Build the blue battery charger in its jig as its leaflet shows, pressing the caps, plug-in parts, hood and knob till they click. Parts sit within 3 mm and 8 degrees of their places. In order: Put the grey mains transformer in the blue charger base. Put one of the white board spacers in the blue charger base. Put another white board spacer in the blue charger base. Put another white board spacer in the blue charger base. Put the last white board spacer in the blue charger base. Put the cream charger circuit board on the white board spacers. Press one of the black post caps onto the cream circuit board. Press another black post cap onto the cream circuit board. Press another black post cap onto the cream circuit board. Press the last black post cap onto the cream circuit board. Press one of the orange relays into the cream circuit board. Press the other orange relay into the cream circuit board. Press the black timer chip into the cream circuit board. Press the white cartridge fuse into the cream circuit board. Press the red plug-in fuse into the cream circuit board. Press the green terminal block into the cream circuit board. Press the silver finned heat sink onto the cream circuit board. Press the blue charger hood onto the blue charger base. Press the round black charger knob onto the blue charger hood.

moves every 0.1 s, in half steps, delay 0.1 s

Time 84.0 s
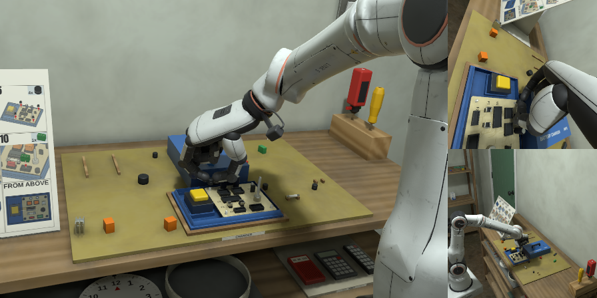C524 R508613457503598521401500515000t525552654i526578656m509564590r486560580l469560572e561509351

hold
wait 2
R501500496
hold
hold
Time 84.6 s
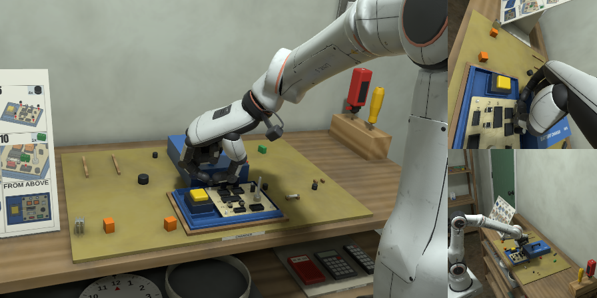C524 R508613457504598521401500515000t525552654i526578656m509564590r486560580l469560572e561509351

hold
R500502500
R501508503500502500500
R502508501
R503506499
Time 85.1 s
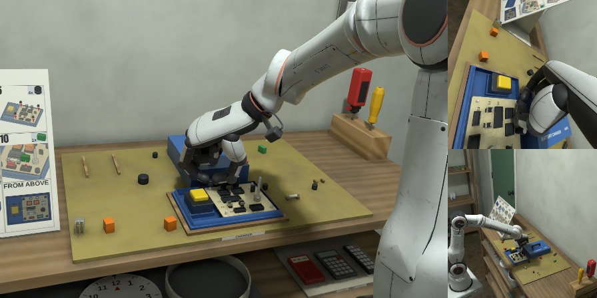C524 R508614457504598520401501516000t525552654i526578657m509564590r486560580l469560572e561509351

R502506501
hold
R500504500
R500506500
